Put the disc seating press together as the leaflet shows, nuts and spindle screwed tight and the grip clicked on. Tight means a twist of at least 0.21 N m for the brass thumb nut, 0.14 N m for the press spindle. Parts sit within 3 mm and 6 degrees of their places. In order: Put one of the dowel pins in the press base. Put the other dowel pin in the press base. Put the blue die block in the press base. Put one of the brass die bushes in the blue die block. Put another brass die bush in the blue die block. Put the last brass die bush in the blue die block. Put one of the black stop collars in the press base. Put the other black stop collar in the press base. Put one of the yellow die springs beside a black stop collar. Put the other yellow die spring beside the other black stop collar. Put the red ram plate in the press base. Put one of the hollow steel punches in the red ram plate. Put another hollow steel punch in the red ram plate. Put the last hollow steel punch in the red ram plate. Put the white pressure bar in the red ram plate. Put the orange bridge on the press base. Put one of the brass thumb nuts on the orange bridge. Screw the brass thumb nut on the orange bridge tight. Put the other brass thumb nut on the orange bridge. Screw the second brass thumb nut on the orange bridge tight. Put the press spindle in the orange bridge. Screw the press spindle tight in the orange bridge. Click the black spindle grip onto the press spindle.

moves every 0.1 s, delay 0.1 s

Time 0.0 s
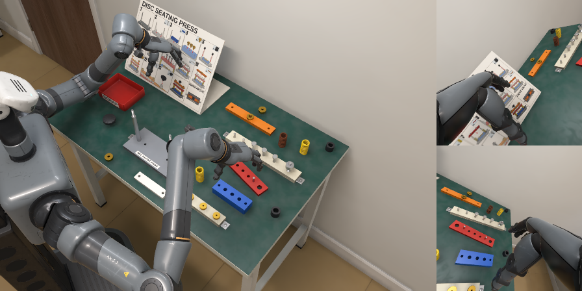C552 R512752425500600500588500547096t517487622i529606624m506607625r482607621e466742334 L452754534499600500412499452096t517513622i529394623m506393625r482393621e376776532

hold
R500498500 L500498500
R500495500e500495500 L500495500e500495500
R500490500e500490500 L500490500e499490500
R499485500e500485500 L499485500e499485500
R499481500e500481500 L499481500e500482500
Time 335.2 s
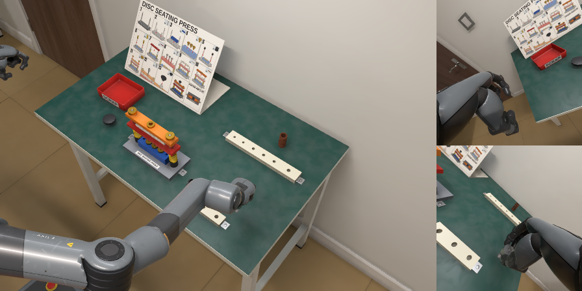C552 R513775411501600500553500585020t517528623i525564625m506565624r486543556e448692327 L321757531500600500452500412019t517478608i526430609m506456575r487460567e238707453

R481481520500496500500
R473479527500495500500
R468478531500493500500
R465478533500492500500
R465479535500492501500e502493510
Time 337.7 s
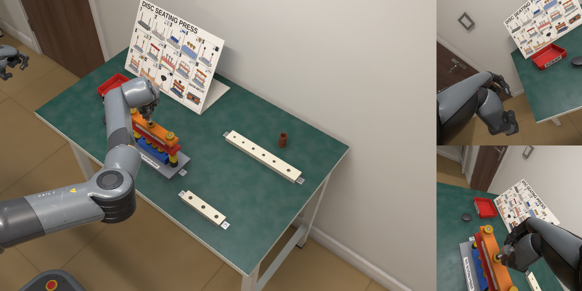C552 R445751478500600500503500600020t517528623i525564625m506565624r486543556e445690365 L322757531500600500452500412019t517478608i526430609m506456575r487460567e238707453

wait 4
R500499499
hold
hold
R500502500500500499500
R500504501500500498500
R500504501
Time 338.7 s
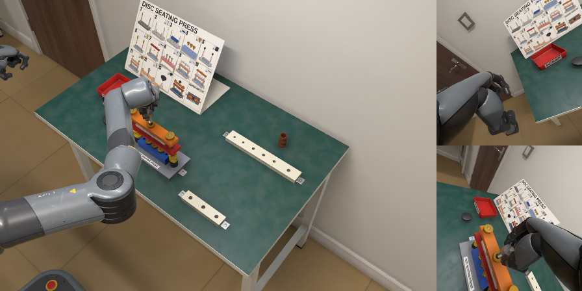C552 R445751478501600500503500600020t517528623i525564625m506565624r486543556e445690365 L322757531500600500452500412019t517478608i526430609m506456575r487460567e238707453

R500504500
R500504500t503518494m500491496
R500504500
R500503500
R500502499
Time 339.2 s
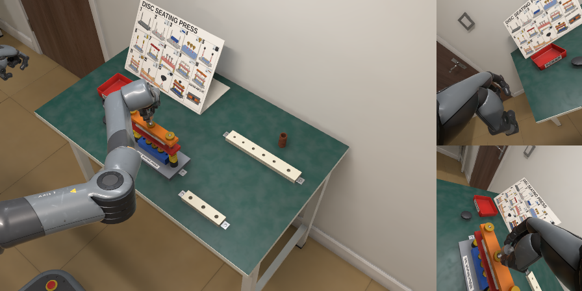C552 R445754479502600500503500600020t518528623i525564625m506564624r486543556e445692365 L322757531500600500452500412019t517478608i526430609m506456575r487460567e238707453

R500501499
hold
hold
R500505499501500500500
R500510499
R500513499501500500500
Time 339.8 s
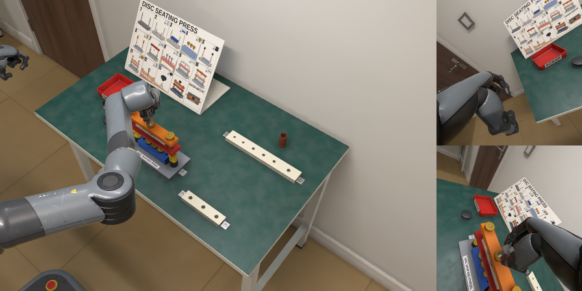C552 R445756478502600501503499600020t518528623i525564625m506564624r486543556e445693365 L321757531500600500452500412019t517478608i526430609m506456575r487460567e238707453

R500512500
R500509500
R500505500
hold
R500502499
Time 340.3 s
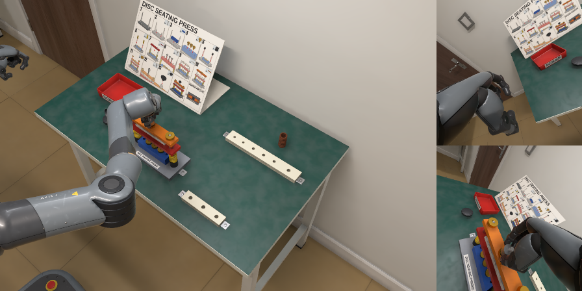C552 R445761479502600502503498600020t518528623i525564625m506564624r486543556e444696365 L321757531500600500452500412019t517478608i526430609m506456575r487460567e238707453

Rt501518495m500492497
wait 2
R500501499t500509498i500495499m500496499
R501500500t501500500i500500501m500499500
Rt500499500i500501500m500501500
Rt500499500i500501500m500502500
R501502500499500501500t500499499i500502499m500502499
R501504500499500502500t500498500i500503500m500503500
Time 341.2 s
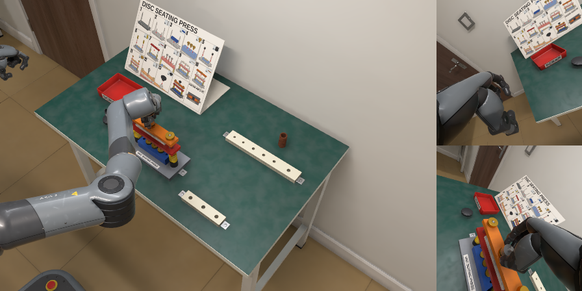C552 R445761479502600502503498600024t518526623i525567625m506566624r486543556e444696365 L321757531500600500452500412019t517478608i526430609m506456575r487460567e238707453

Rt499492500i501510499m500508500r500499504
R500502500499500501500t499490501i501511500m500510501r500499505
Rt499492500r500499505
Ri500503500m500504500r500499505
Rr500499505
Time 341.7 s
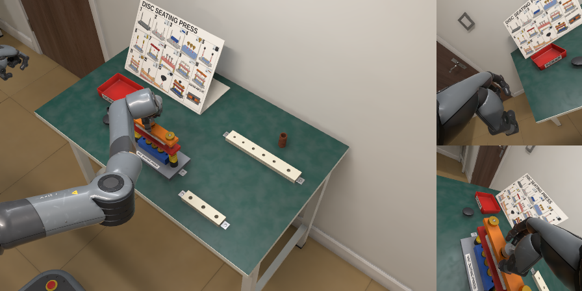C552 R445762479500600500503500600046t517516623i526578625m506577625r487541563e444696366 L322757531500600500452500412019t517478608i526430609m506456575r487460567e238707453

hold
R500500501
R499499509r500500501
R497498516
R492498518
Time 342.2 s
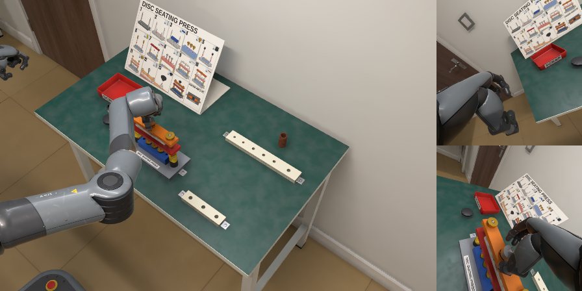C552 R445762482500600500503500600048t516514623i526578625m506578624r487540566e442696370 L322757531500600500452500412019t517478608i526430609m506456575r487460567e238707453

R489499516
R492499518t502507500
R499499520t501511500
R508499518t499514500
R517500511t497514500
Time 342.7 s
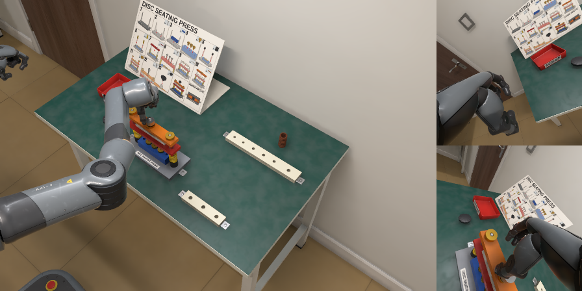C552 R441761490500600500503500600051t520511624i526578625m506578624r487540567e438697377 L321757531500600500452500412019t517478608i526430609m506456575r487460567e238707453

R521501500t496509499e499496504
R519500491t497503500
R513499483t497499500 L501499498
R504500479t498496500 L501499499
R493501482t500493501
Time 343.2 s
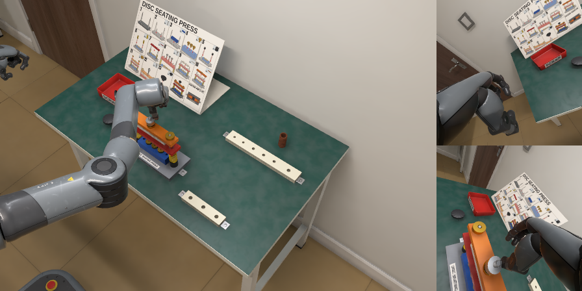C552 R450761487500600500503500600037t515525623i526578625m506578624r487540567e438696377 L322757531500600500452500412019t517478608i526430609m506456575r487460567e238707453

R483500489t501492501 L498500500
R478500499t503493501
R478500507t506495500
R483500516500499500500t508500500
R491499522t508506500 L498501501
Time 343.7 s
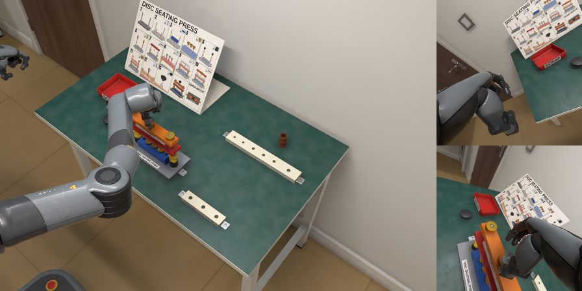C552 R443762485500600500503500600056t515506623i526578625m506578624r487540567e440696373 L322757531500600500452500412019t517478608i526430609m506456575r487460567e239707454

R502499521t505511500
R513499516t501513500
R520499505t498510500 L503499500
R521500495t496505500
R517500486500501500500t495501500 L502499499
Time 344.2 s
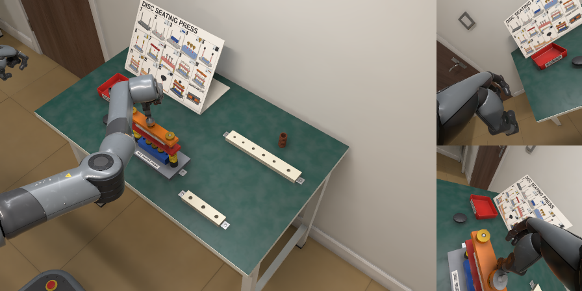C552 R446761492500600500502500600041t522521623i526578625m506578624r487540567e436697380 L321757532500600500452500412019t517478608i526430609m506456575r487460567e238707453

R510500481t495496500e511496483 L501500499
R499501480t496491501e512495480 L501499499
R488501483t499488501
R481501491t501487501 L499499499
R477500502t504490501 L497500500
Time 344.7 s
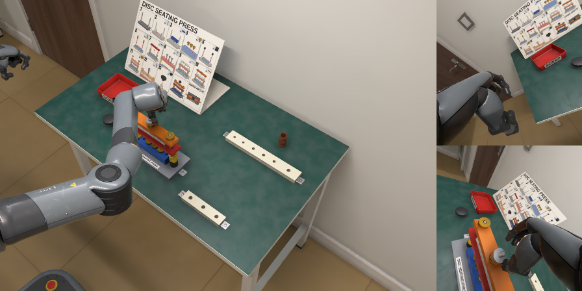C552 R447762483501600500503500600047t512515623i526578625m506578624r487540567e442695371 L323757531500600500452500412019t517478608i526430609m506456575r487460567e239707454

R480500512t506495501
R487500519500499500500t505501501 L497501501
R498500521t504506500
R507499519t502511500
R516499511t498513500
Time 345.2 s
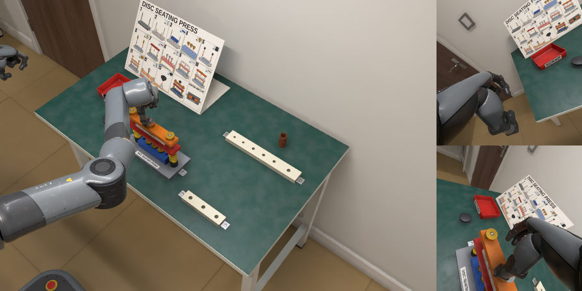C552 R442762489500600499502501600057t522505624i526578625m506578624r487540567e438696377 L321757531500600500452500412019t517478608i526430609m506456575r487460567e238707453

R522499502t496511500 L503500500
R520500491t494505499
R515501483t493501499 L503499499
R506501478t494496500
R495501479t496491501e512497478
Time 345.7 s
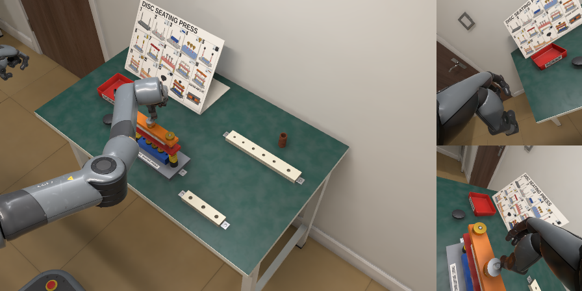C552 R450761488501600499502501600036t517526622i526578625m506578624r487540567e438696377 L322757532500600500452500412019t517478608i526430609m506456575r487460567e238707453

R485501487t499489501e508496487
R479500499t502491501 L498500500
R479499509t504495501
R483500512t506499501 L497501501
R493500498t506506500
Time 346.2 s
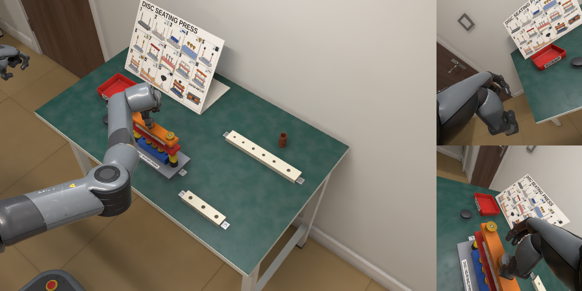C552 R443762485500600499502501600056t514506624i526578625m506578624r487540567e441696373 L322757531500600500452500412019t517478608i526430609m506456575r487460567e239707454

R503499482t505510500
R509500481t502507500
R509501489t500503500 L502498498
R505501497t499501500
R502501500
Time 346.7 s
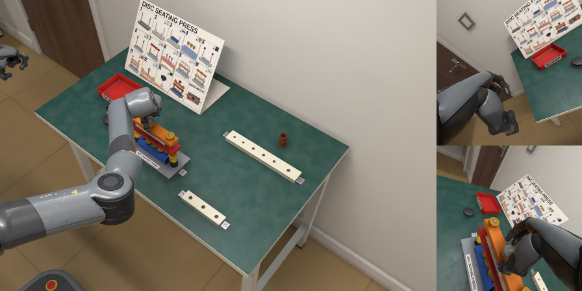C552 R445762479500600500502500600046t518516624i526578625m506578624r487540567e444695367 L322757531500600500452500412019t517478608i526430609m506456575r487460567e238707453

Rt499500500
L500500500
hold
hold
R500499508500501500500
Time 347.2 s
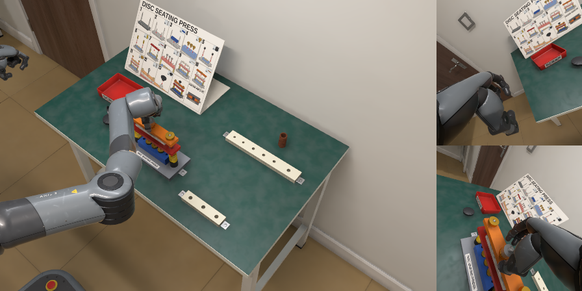C552 R445762479500600500502500600046t517516624i526578625m506578624r487540567e444695367 L322757531500600500452500412019t517478608i526430609m506456575r487460567e238707453

R498498516
R492498517
R489498515501501500500
R491499516t501506500
R498499519t502511500
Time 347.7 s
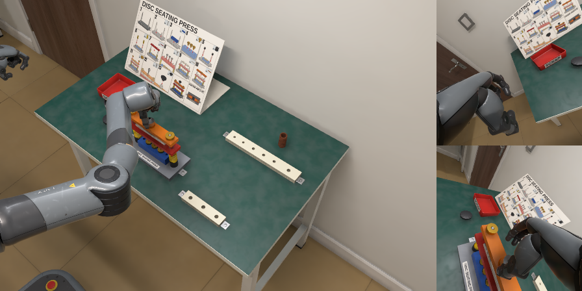C552 R442762486500600500504500600055t517507624i526578625m506578624r487540567e440696374 L322757531500600500452500412019t517478608i526430609m506456575r487460567e238707454

R507499518t500513499
R515499514t498514499 L500501502
R520500504t495510499
R518500494t497502500 L502499499
R514499486t499497500e507497489
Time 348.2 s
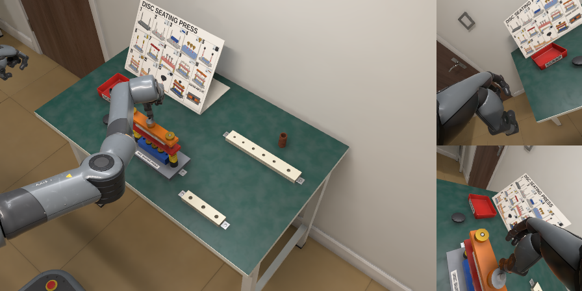C552 R448762491500600500504500600040t517522623i526578625m506578624r487540567e437697379 L321757532500600500452500412019t517478608i526430609m506456575r487460567e238707453

R508499482t500494501e510496483 L501499499
R497501482t500491501e511496482 L499500500
R488502485t501491501e509498483
R482501492t503492501 L499500499
R479500500t504495500
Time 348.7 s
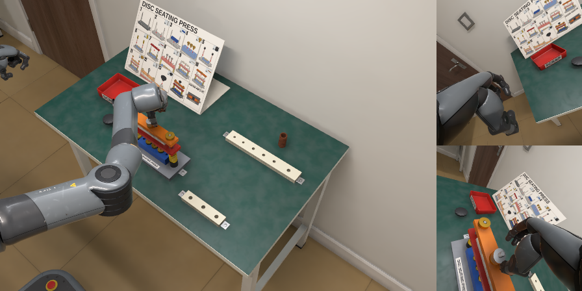C552 R447762483500600500504500600049t514512624i526578625m506578624r487540567e442695371 L322757531500600500452500412019t517478608i526430609m506456575r487460567e239707454

R482499509t505499500
R487500516t504503500
R496500519t502506500
R502500515t500508500
R497499498t498509500
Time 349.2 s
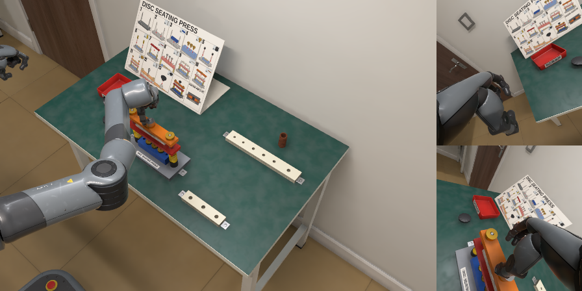C552 R442762489500600500504500600052t521510624i526578625m506578624r487540567e438696377 L321757532500600500452500412019t517478608i526430609m506456575r487460567e238707453

R490499481t497508500
R495500476t497504500
R505500480t498500500
R513500487
R515502492
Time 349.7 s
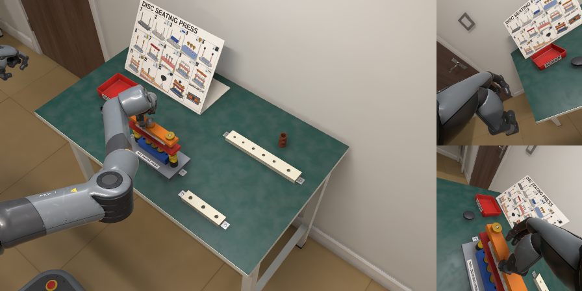C552 R443761480501600501504499600045t517516624i526578625m506578624r487541567e443696367 L321757531500600500452500412019t517478608i526430609m506456575r487460567e238707453

R511502495t500499500
hold
hold
hold
R500500500
